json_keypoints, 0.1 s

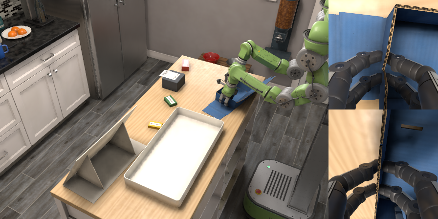R 501 -52 931, 20 30 -93, -98 13 -17, 0, tips 19 -8 146, 18 4 143, -18 -2 142, -18 -15 143. L 474 109 906, 18 -11 -98, -18 -98 8, 0, tips 17 5 146, 18 -7 145, -18 -6 145, -18 6 145. Base. Camera 20 1624 2133, 39 -66 -64, -87 -50 -1
{"right": {"points": [477.2, -87.7, 1043.1, 510.8, -53.2, 932.7, 491.2, -50.7, 929.4], "thumb": [19.0, -8.2, 146.4], "index": [18.4, 4.0, 143.2], "middle": [-18.4, -1.8, 142.2], "ring": [-18.4, -15.0, 143.0]}, "left": {"points": [452.2, 122.2, 1023.6, 471.9, 99.5, 907.0, 475.4, 119.1, 905.5], "thumb": [16.8, 5.2, 146.2], "index": [18.4, -6.8, 145.0], "middle": [-18.4, -6.1, 144.7], "ring": [-18.4, 6.2, 145.3]}, "base": [0.0, 0.0, 0.000]}

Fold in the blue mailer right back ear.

{"right": {"points": [491.7, -89.7, 1040.4, 522.0, -52.8, 929.9, 502.3, -51.4, 926.8], "thumb": [18.7, 16.8, 132.5], "index": [18.4, -20.3, 127.6], "middle": [-18.4, -23.2, 127.8], "ring": [-18.4, 4.7, 133.1]}, "left": {"points": [454.1, 117.2, 1014.9, 475.0, 95.7, 898.3, 477.4, 115.5, 896.8], "thumb": [18.8, -18.9, 131.8], "index": [18.4, 25.7, 125.2], "middle": [-18.4, 24.5, 125.5], "ring": [-18.4, -24.8, 125.8]}, "base": [0.0, -0.1, 0.000]}
